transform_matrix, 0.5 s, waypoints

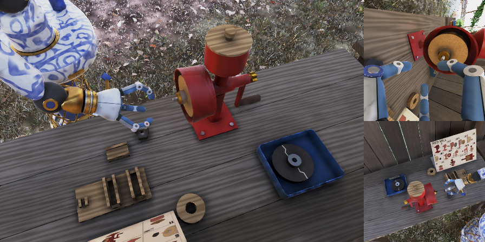R 541 115 152, 41 77 -49, 70 7 71, 59, tips 0 -37 139, 33 19 139, -33 19 140. Base. Camera 917 -89 734, -40 36 -84, 67 74 -1
matrix: -0.580 0.703 0.411 0.541 0.633 0.072 0.771 0.115 0.513 0.707 -0.487 0.152; gripper: 0.059; thumb: 0.000 -0.037 0.139; index: 0.033 0.019 0.139; middle: -0.033 0.019 0.140
base: 0.000 0.000 0.000

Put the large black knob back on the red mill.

matrix: -0.348 0.903 0.251 0.521 0.887 0.231 0.401 0.088 0.304 0.362 -0.881 0.109; gripper: 0.060; thumb: 0.000 -0.038 0.139; index: 0.033 0.019 0.140
